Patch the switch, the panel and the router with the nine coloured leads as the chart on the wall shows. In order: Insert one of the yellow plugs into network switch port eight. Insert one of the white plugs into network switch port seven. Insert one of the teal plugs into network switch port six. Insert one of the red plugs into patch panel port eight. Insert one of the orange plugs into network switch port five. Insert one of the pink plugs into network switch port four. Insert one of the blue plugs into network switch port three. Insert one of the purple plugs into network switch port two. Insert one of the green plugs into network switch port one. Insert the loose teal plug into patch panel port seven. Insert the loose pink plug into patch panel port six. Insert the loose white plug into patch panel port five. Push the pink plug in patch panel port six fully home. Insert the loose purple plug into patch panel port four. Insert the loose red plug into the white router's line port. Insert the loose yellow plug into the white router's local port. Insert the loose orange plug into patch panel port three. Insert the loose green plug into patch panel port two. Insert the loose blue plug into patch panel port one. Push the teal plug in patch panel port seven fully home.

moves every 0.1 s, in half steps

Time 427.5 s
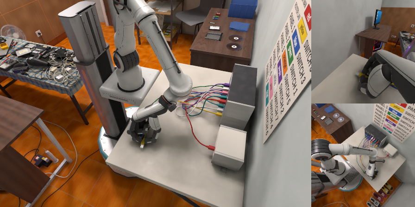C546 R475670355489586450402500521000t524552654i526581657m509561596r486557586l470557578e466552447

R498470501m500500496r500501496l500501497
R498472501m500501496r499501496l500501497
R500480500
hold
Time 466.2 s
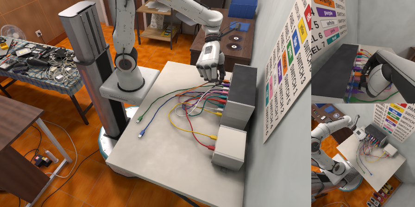C546 R567645419538587468443495418000t523554655i526578657m509562605r486557594l470556584e465549467

R510494493t501502499i500496498
R512494492t503509496i502491495m500500497r500501497l500500497
R514496491t505515492i503485491m500500495r500500496l501500496
R516496492t505517492i503484491r500500496l501501496
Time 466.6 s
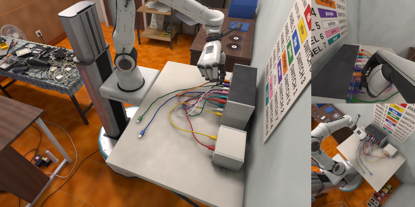C546 R568644418537587468443495418000t521555654i526577657m509562601r486557591l470556581e466549467

R520496491m500500495r500500496l501501496
R520498491i503484491m500500496r500500496l501501496
Rm500500496r500501496
R521496492m500500496r500501496l500501497
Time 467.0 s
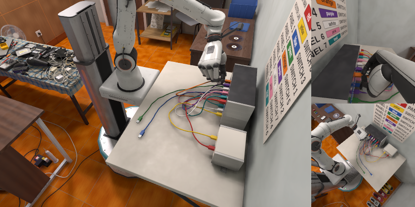C546 R569644418537587468442495419000t519557654i526576656m509562596r486557586l470557577e468550467

Rt507513493i503487494m500500496r500501496l500501497
Rt507510495i502490496m500500496
Rt506508496i501491497m500501498r499501498l500501499
R514496493t504503497i499496498m500500503r500500502l501500502
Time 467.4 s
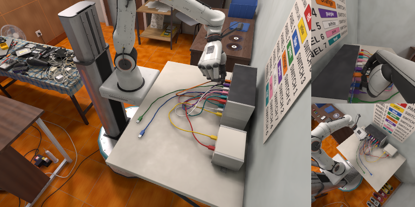C546 R569644418538587468442495419000t519556655i526576656m509562592r486558582l469558574e468550467

R507496497t505495500i499506500m499500509r500497504l500499502
R504496498t505490501i499511501m499499507r500499509l500499506
R499494503t504490501i498512501l500499504
R494490505t505490501m500500503
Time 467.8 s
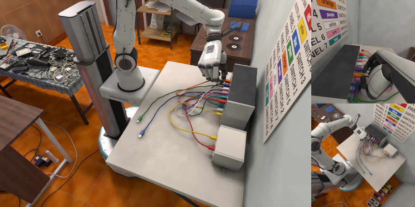C546 R569643419538587468443495418006t523547655i525587656m509561600r486557591l469557580e467549467

R493482508i499503500m500500503r500500503l500500502
R487468510t500499500m500500503l500500502
R481452511t499502500i500499500m500500503r500500502l500500502
R470436512m500501503l500500502
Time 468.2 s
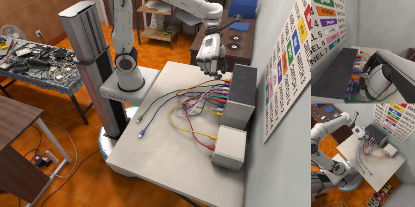C546 R566635421538587468443495418009t525545655i525589657m509561603r486557593l469557582e461548467

R454430511500508500500
R428442497502526499500l501499501
R407464480502542499500l501499501
R395482470500552500500m500500501
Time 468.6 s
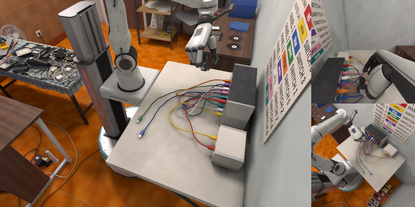C546 R549624419532587462427497432008t525546655i525588657m509562605r486557594l470556584e451548467

R395494465500558500500
R394502462500562500500l500500501
R395510461498562501500
R396518463498562501500
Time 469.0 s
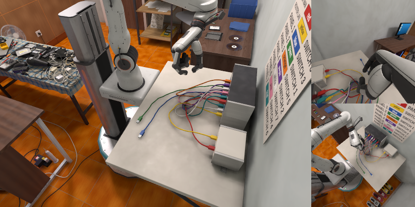C546 R525625411514586452405498470008t525546655i525588657m509561605r486557594l469556585e448548467

R398524462498560501500
R398532462498560501500
R398538462498560501500
R401546463498556501500
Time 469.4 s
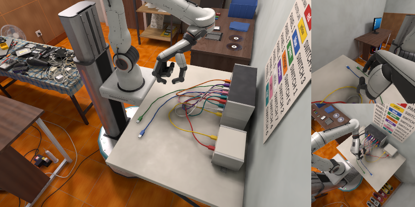C546 R502633403493586450401500513008t525546655i525588657m509561605r486557594l469556585e448548468

R403552464498556501500
R406560465499554503500
R413566466499550503500
R422576470498544501500
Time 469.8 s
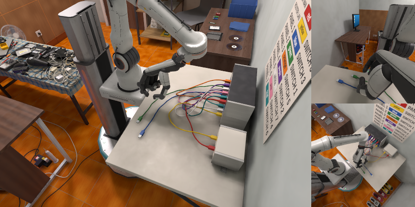C546 R484644396476586454411500546008t525546655i525588657m509561605r486557594l469556585e453548465

R434580478500536500500
R453578485500524500500
R472570491500514500500
R487554495500508500500
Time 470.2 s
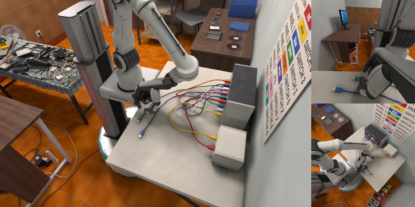C546 R473663393467585460423500563008t525546655i525588657m509561605r486557594l469556585e461549457

R495536498
R496520502
hold
hold
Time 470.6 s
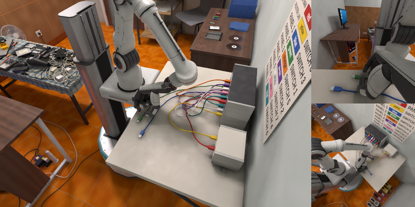C546 R472666393467585460423500564008t525546655i525588657m509561605r486557594l469556585e463550454

R500498500
hold
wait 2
R502500499
hold
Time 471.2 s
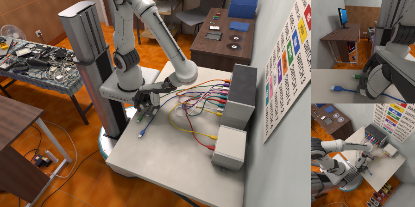C546 R473666392467586460423500564008t525546655i525588657m509561605r486557594l469556585e463550454

hold
hold
R498502501t500501499i500498499
R496506500503500501500t500506497i501493497m500500497r500501497l501500498
R494508496504500503500t500502499i500498499m500501500r500500499l501500500
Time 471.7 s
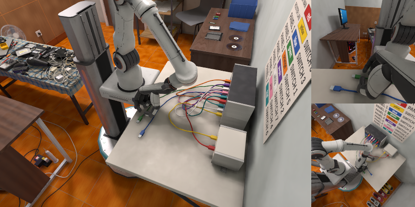C546 R472667393467586461423499564006t525547654i525586656m509561605r486557593l470556584e464550454

R494508496504500505500t501507498i501494498m500500497r500500497l501500498
R495508498t500498502i500501502m500500502r500500502l500500501
R494508496501500502500t500501500i500497500m499500500r500501500l500500499
R494510496502500504500t499496502i499502502m500500503r500500502l500500501
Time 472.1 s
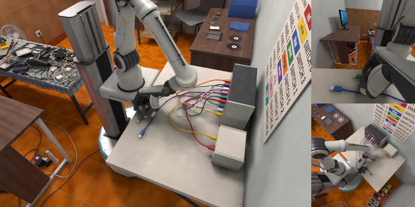C546 R471669392464586463423495564002t525550654i526584656m509561604r486557593l470556584e466551451

R496510495
R496508495501500502500
R494508496
R496508495
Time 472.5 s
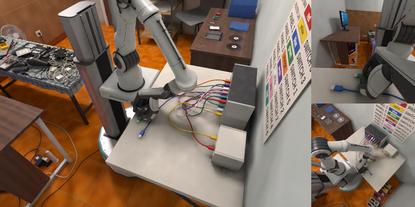C546 R470671391463585464423494564005t524548655i525585657m509561606r486557594l470556584e468551449

R496508497
R496506497
hold
hold
hold
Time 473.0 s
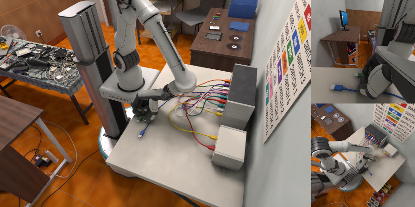C546 R469672390463585463423494564005t524548655i525585657m509561606r486557594l470556584e468552448

Rt500502500i500499500
Rt500507500i501494500
Rt500506500
Ri501494500
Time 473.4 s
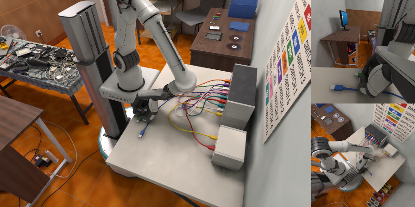C546 R469672390463585463423494564000t524551655i526582658m509561606r486557594l470556584e468552448

Rt500503498i500496497m500501499
Rt501509496i502491495m500500496r500501496l500500497
Rt502514493i503486492m500499495r500500496l501500496
Rm500500495r500500496l501501496
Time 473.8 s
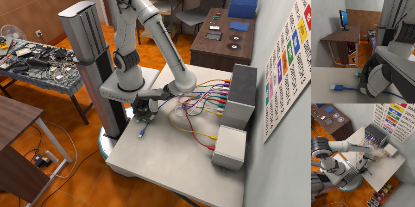C546 R469672390463585463423494564000t525552655i527581657m509561601r486557590l470556581e468552448

R500496500m500500495r500500496l501501496
R500490500m500500495r500500496
R498484501m500500496r500501496l500501497
R498478501m500500496r499501496l500501497
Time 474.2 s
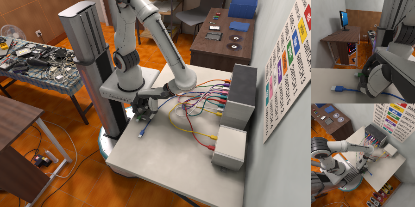C546 R469670390463586464423494564000t525552655i527581657m509561596r486558586l470557577e467551449

R500474500m500500496r499501496l500501497
R500472500m500500496r499501496l500501497
R500472500
R500480500m500501497r500502497l500501498
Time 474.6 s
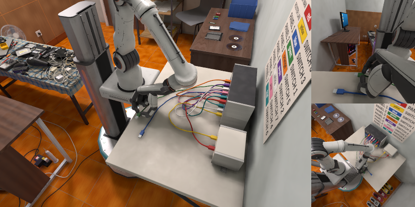C546 R470664390463586464423494564000t525552655i527581657m509561591r486559581l469559574e464550452

hold
Rm500502498r500502498
hold
R498500501
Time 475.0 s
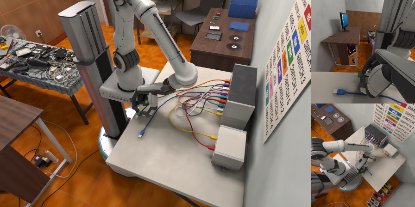C546 R470664390463585464423494564000t525552655i527581657m509563589r486560580l469559573e464550453

R501492506504496498500
R506482513507488497500
R513472518510480493500
R516466524511476490500
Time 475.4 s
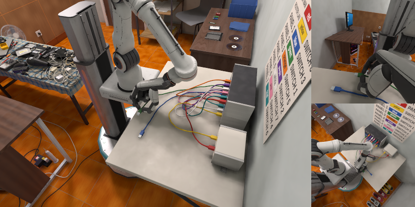C546 R472659393471589465416494554000t525552655i527581657m509564589r486561579l469559573e460549457

R520462528514474491500
R523462531514470493500
R528462531514470493500
R528462531515470495500
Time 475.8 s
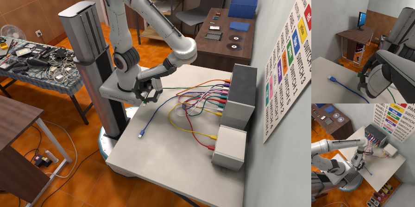C546 R478651400484594470406495533000t525552655i527581657m509564589r486561579l469559573e449548467

R531466532515468495500
R535468532514466496500
R538468533513468499500
R542470533511468499500
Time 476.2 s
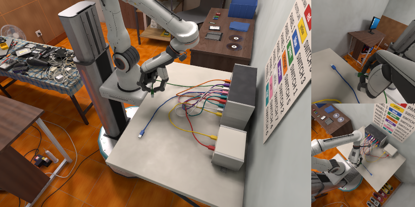C546 R487644408493597476400495508000t525552655i527581657m509564589r486561579l469559573e441548472

R545474534508466498500
R550476536508464498500
R555480536506464499500
R559484536504466498500
